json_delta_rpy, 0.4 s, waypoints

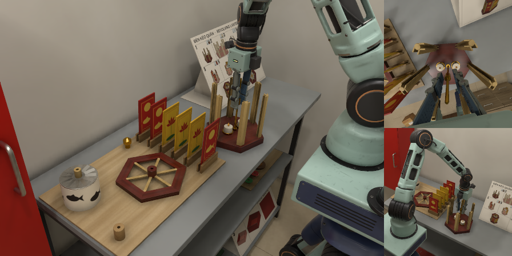R 425 -148 963, 1 1 -100, -8 -100 -1, 30. Base. Camera -48 745 1501, 50 -67 -55, -79 -61 4

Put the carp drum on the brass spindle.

{"arm": {"position": {"x": 0.9, "y": -1.9, "z": 19.0}, "rotation": {"roll": 0.1, "pitch": 0.0, "yaw": 0.0}}, "base": {"forward": -0.2, "left": -0.1, "turn_left": 0.0}}
